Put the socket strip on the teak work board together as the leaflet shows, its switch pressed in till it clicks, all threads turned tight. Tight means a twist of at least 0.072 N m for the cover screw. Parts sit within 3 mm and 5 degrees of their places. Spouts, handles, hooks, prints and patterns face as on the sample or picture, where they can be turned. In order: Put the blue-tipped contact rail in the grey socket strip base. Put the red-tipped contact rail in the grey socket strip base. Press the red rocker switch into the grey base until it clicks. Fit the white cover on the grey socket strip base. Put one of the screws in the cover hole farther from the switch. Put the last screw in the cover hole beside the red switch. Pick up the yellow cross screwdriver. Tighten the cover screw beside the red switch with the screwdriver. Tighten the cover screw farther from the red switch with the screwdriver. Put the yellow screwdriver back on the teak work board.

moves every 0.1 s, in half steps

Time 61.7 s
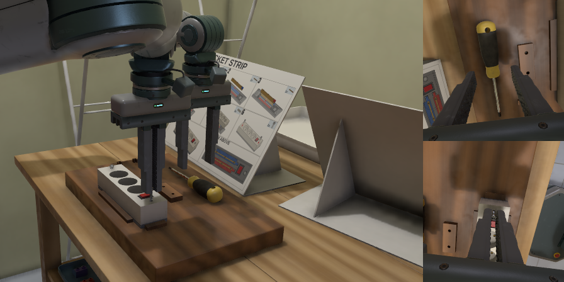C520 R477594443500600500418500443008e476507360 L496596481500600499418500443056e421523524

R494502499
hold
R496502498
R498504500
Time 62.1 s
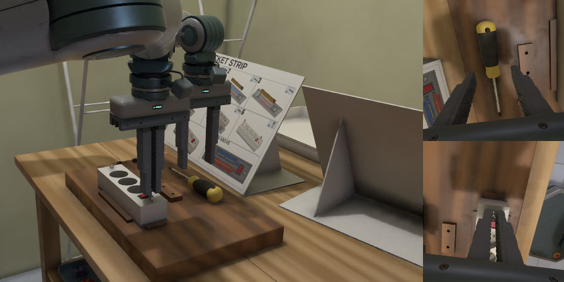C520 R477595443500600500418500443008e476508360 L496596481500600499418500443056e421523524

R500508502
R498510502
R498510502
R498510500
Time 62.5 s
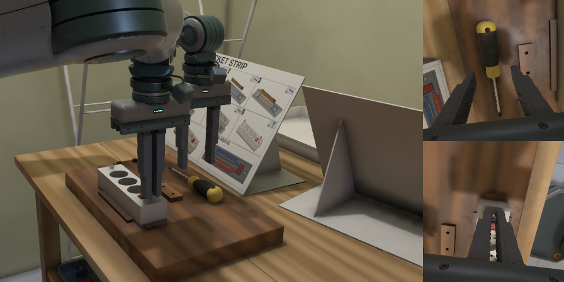C520 R477597443500600500418500443008e476509360 L496596481500600499418500443056e421523524

R498510500
R498508500
hold
hold
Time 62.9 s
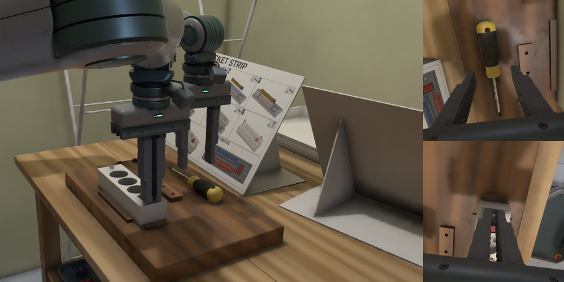C520 R477599443500600500418500443008e477510360 L496596481500600499418500443056e421523524

hold
hold
hold
hold
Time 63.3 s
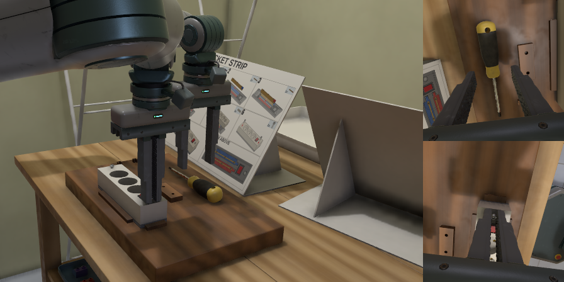C520 R477599443500600500418500443008e477510360 L496596481500600499418500443056e421523524

hold
hold
hold
hold
hold
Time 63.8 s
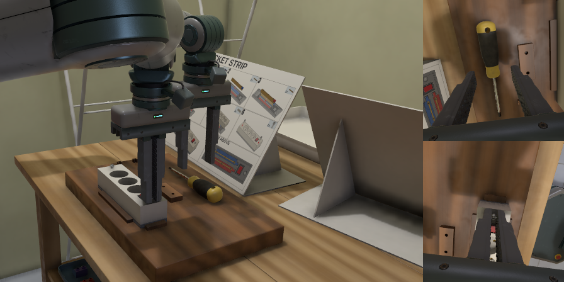C520 R477599443500600500418500443008e477510360 L496596481500600499418500443056e421523524

R496496502500500500512
R496494502500500500540 L498500502
R498486502500500500536 L498506502
R498472500500498500500 L498514502
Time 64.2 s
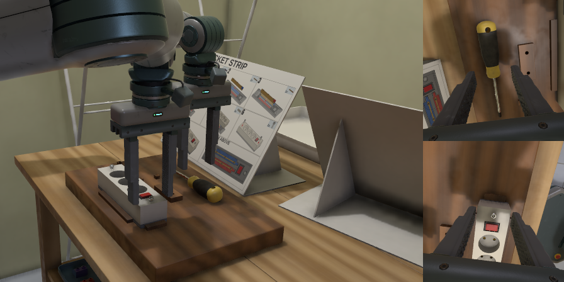C520 R477598443500600500418500443056e477510360 L496597482500600499418500443056e421523524

R496444502506492501500 L498528502
R493422505514482500500e484476466 L498540502
R491410509526466499500 L498548500
R488406513537452496500 L496550500
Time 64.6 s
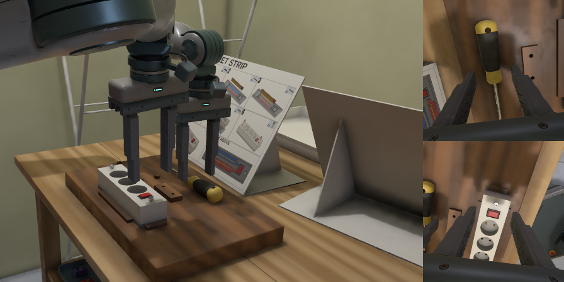C520 R477587444500600508424505435056e474506355 L496603482500600499418500443056e422527524

R486408515543444495500 L496542500
R486408515545442491500 L498530500
R486410517546442487500
R484408516546444481500e470526424 L498504502500500498460
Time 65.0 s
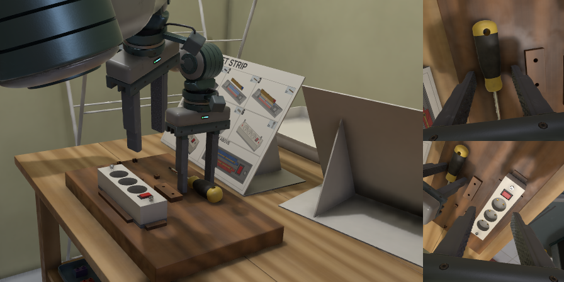C520 R475569446497593536455531416056e469510339 L496609481500600499418500443056e422531524

R484408516547446477500e470526430 L498498502500500498460
R484406514547448475500e471528436 L496498502500500500460
R486408515547450473500e473534438 L496498502500500500472
R488412513546454471500
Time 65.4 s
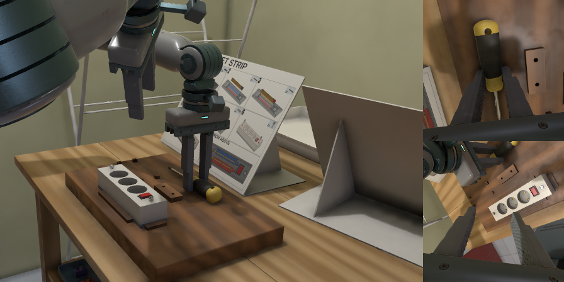C520 R472553449495580560488559420056e464514327 L496610482500600500418500443028e422531524

R489428511537464474500
R491448507526476481500 L498496502
R493470505513488489500 L498486502
R496486504 L498470502
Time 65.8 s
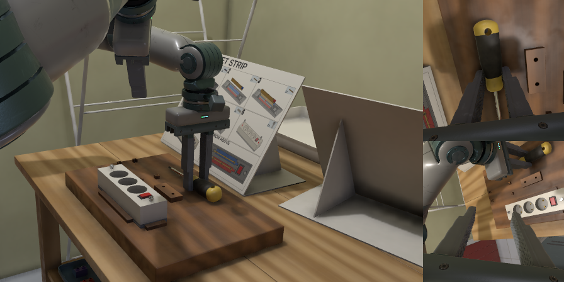C520 R472545450495571571506571430056e461518321 L496609482500600500418500443027e422531524

L496442500e499470494
L490418497496504500500e494454501
L477400489486512498500
L462394484472520497500
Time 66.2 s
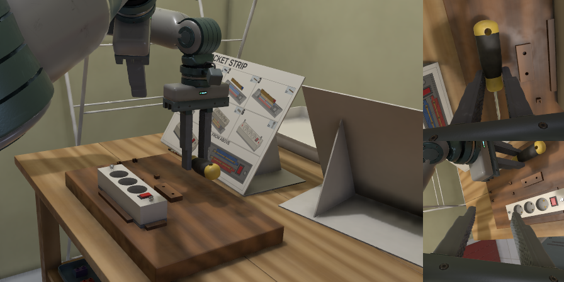C520 R472545450495570571506571430056e461518321 L494595480501600495416498446027e421524526

L442400475457530493500
L429412470447538490500
L422420465441542485500e440526616
L420424463440542481500
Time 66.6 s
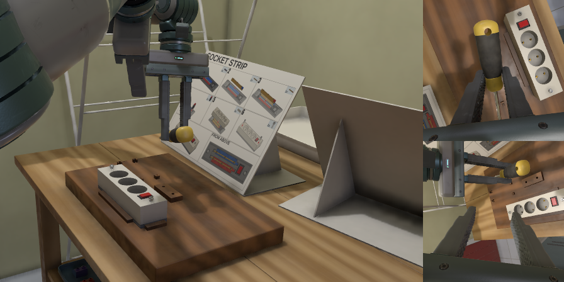C520 R471545450494571571506571430056e461518321 L483580475504594465406492468027e412523544

L422426461442538477500
L427430465446536478500
L441442473456528481500
L458458483467520486500
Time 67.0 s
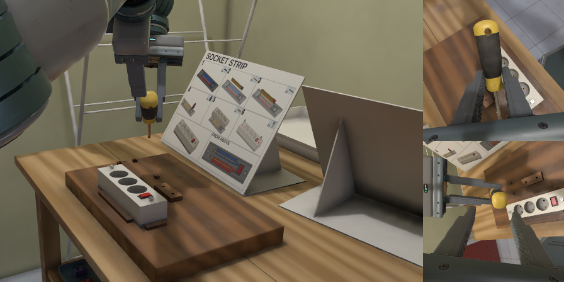C520 R471545450495571571506571430056e461518321 L472569470506579439401498489027e402531560

L475478489481510492500
hold
hold
hold
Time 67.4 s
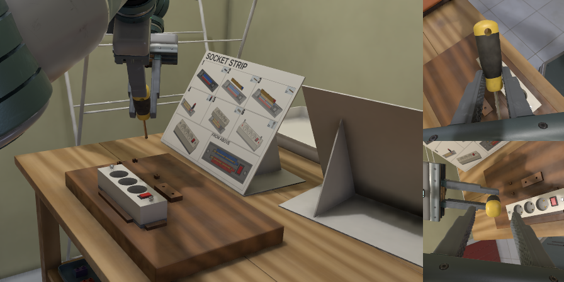C520 R472545450494571571506571430056e461518321 L470567469505575434400500492027e399535563

R495502507
R494508515
R493522527498500500500
R492532537496500498500
